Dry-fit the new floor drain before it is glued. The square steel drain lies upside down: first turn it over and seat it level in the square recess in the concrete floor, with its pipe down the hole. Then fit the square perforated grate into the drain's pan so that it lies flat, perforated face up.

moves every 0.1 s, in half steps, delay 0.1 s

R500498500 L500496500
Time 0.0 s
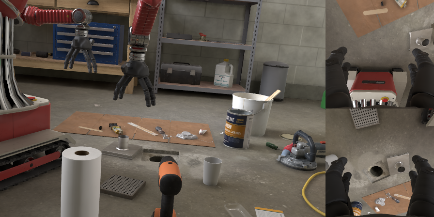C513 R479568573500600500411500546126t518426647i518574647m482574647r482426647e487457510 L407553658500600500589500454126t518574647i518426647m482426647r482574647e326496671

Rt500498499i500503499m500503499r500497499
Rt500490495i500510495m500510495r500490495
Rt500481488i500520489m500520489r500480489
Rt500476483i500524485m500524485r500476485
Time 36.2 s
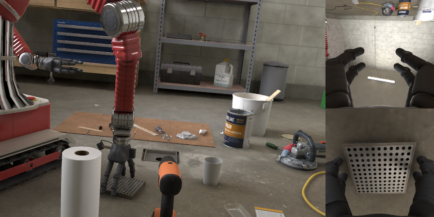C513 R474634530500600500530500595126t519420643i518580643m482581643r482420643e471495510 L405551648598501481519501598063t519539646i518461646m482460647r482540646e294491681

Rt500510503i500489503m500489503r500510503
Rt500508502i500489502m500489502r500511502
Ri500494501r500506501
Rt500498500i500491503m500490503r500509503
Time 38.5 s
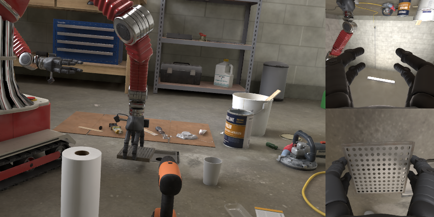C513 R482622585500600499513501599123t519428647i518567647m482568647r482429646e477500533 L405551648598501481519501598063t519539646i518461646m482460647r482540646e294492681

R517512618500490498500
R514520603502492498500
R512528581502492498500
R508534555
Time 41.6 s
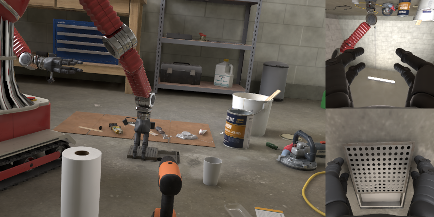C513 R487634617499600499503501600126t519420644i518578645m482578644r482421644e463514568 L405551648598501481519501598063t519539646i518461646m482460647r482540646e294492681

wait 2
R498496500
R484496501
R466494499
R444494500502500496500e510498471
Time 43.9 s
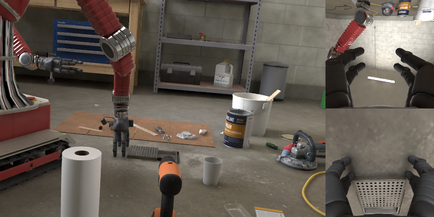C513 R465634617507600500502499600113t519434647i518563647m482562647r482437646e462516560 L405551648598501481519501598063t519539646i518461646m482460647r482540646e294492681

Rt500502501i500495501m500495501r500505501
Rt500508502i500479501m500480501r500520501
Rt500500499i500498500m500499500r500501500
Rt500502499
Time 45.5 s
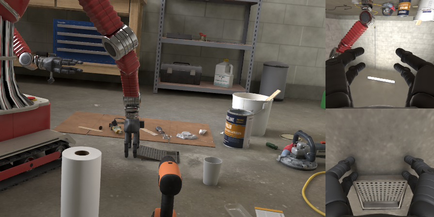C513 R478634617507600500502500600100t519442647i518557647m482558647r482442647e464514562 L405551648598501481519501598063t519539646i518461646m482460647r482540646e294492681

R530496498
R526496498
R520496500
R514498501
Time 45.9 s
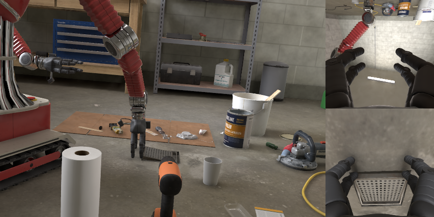C513 R485634617507600500502499600100t519442647i518557647m482558647r482442647e464514564 L405551648598501481519501598063t519539646i518461646m482460647r482540646e294492681

R510498501
hold
R502496500
hold
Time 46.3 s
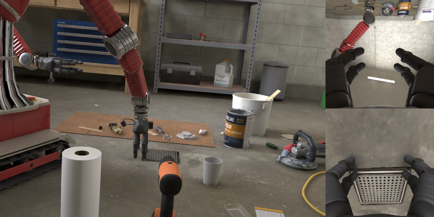C513 R487634617507600500502500600100t519442647i518558647m482558647r482442647e464514565 L405551648598501481519501598063t519539646i518461646m482460647r482540646e294492681

hold
R492474499
R482448501
R476424500e550464450
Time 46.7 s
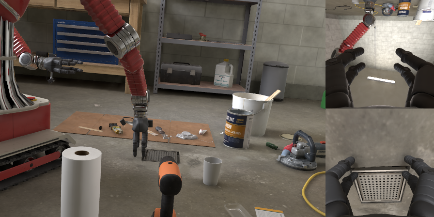C513 R486631617507600500502499600100t519442647i518557647m482558647r482442647e465513563 L405551648598501481519501598063t519539646i518461646m482460647r482540646e294492681

R474410500
R478402500
R482404499
R488422499
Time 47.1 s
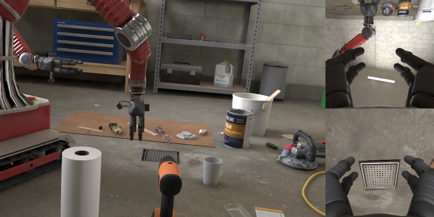C513 R481612617508600501501499600100t519442647i518558647m482558647r482442647e476504552 L405551648598501481519501598063t519539646i518461646m482460647r482540646e294492681

R492440499
R496466500
hold
hold
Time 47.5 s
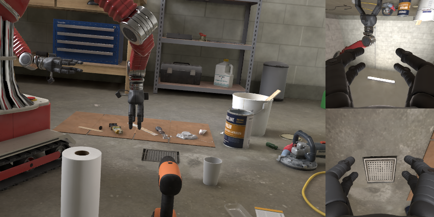C513 R480602617507600500502499600100t519442647i518558647m482558647r482442647e480499547 L405551648598501481519501598063t519539646i518461646m482460647r482540646e294492681

hold
hold
hold
hold
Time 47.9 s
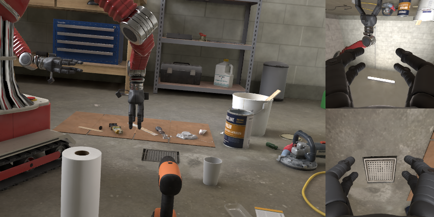C513 R480602617507600500502500600100t519442647i518558647m482558647r482442647e480499547 L405551648598501481519501598063t519539646i518461646m482460647r482540646e294492681

hold
hold
hold
hold
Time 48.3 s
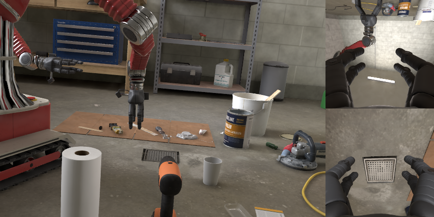C513 R480602617507600500502500600100t519442647i518558647m482558647r482442647e480499547 L405551648598501481519501598063t519539646i518461646m482460647r482540646e294492681

done
